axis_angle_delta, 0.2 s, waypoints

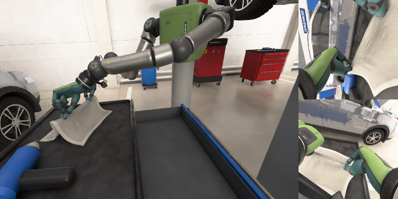R 618 -180 912, 35 18 -92, 53 -85 4, 0, tips 17 37 125, 16 52 126, 6 44 64, -10 41 57, -22 41 52. L 762 -92 911, 57 27 -77, -49 87 -5, 0, tips 14 -38 125, 16 -52 126, 6 -44 68, -9 -40 60, -21 -39 54. Camera 877 465 1163, -68 -62 -40, -66 75 -4

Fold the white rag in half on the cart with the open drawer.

right position: 0.2 -0.2 3.8; rotation: -0.77 -0.42 -0.47 1.1; thumb: 0.4 4.0 -2.2; index: 0.9 -3.8 -2.4; middle: 0.0 0.0 -0.1; ring: -0.1 0.0 0.0; little: 0.0 0.1 -0.1
left position: 0.2 -0.2 3.9; rotation: -0.58 -0.01 -0.81 1.2; thumb: 0.6 -3.9 -2.2; index: 0.9 3.9 -2.5; middle: 0.0 0.0 -0.3; ring: -0.1 -0.1 -0.3; little: 0.0 0.0 -0.1
